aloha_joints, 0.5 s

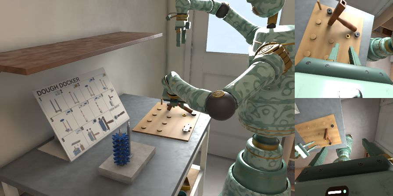R joints 134 23 -107 81 -95 116 -165, 495 -120 361, 0 0 -100, 0 -100 0, 110. L joints 60 59 -63 112 120 -72 153, 430 164 100, 2 -65 -76, -100 -3 0, 32. Torso joints 341. Base. Camera 179 1216 552, 34 -87 -36, -93 -36 -1
[1.040, 1.036, -1.102, 1.963, 2.089, -1.257, 2.667, 0.29, 2.331, 0.397, -1.873, 1.406, -1.661, 2.020, -2.875, 1.00, 0.341, 0.000, 0.000, 0.000]

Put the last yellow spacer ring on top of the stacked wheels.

[1.042, 0.788, -1.201, 1.900, 1.956, -1.280, 2.691, 0.29, 2.331, 0.396, -1.872, 1.406, -1.661, 2.020, -2.873, 1.00, 0.341, 0.000, 0.000, 0.000]
